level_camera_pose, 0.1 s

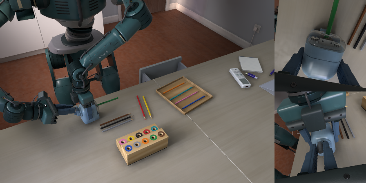R -266 673 678, 76 42 50, 54 2 -84, 13. L -214 714 706, 1 100 0, 55 -1 -84, 61. Base. Camera 762, 0 65 76, 100 0 0
R433668420576542550554502416013 L446679426501600500555499416061 B500500500

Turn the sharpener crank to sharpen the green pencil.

R437672414576542550554502416012 L447679426501600500555499416044
